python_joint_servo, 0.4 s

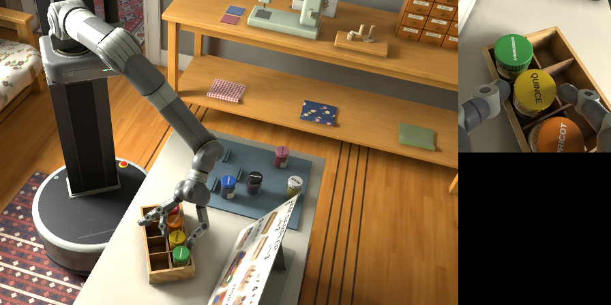R joints -12 72 28 81 102 -77 61, 745 177 865, 57 -50 -65, -58 -81 11, 57, tips 0 -41 176, 30 115 165, 0 39 178, -30 110 168. Torso joints 855. Base. Camera 1603 -92 2087, -65 31 -69, 35 93 8
arm.servo_j([-0.213, 1.250, 0.486, 1.410, 1.775, -1.344, 1.058])
arm.gripper.move(0.057)
arm.move_thumb(0.000, -0.041, 0.176)
arm.move_index(0.030, 0.115, 0.165)
arm.move_middle(0.000, 0.039, 0.178)
arm.move_ring(-0.030, 0.110, 0.168)
torso.move(0.855)
base.move(0.000, 0.000, 0.000)

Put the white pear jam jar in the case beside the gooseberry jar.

arm.servo_j([-0.209, 1.211, 0.493, 1.436, 1.792, -1.348, 1.046])
arm.move_thumb(0.000, -0.042, 0.176)
arm.move_index(0.030, 0.124, 0.157)
arm.move_middle(0.000, 0.040, 0.178)
arm.move_ring(-0.030, 0.124, 0.158)
